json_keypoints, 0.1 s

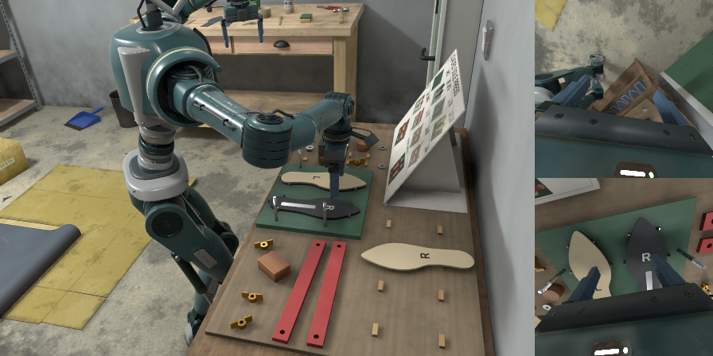R 364 -347 84, 0 0 -100, -56 -83 0, 89. L 347 322 286, 0 1 -100, 99 -12 -1, 110. Base. Camera -94 -1243 730, 25 81 -53, 94 -34 -8
{"right": {"points": [364.7, -347.2, 203.7, 395.1, -301.6, 83.8, 333.7, -391.7, 83.6]}, "left": {"points": [347.2, 321.0, 406.5, 411.2, 313.7, 286.1, 282.1, 329.6, 286.9]}, "base": [0.0, 0.0, 0.000]}

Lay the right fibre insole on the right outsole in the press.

{"right": {"points": [370.2, -405.8, 203.7, 399.7, -359.7, 83.8, 339.9, -450.8, 83.6]}, "left": {"points": [347.6, 320.9, 406.3, 411.5, 313.8, 285.9, 282.5, 329.6, 286.7]}, "base": [-0.2, 0.0, 0.000]}
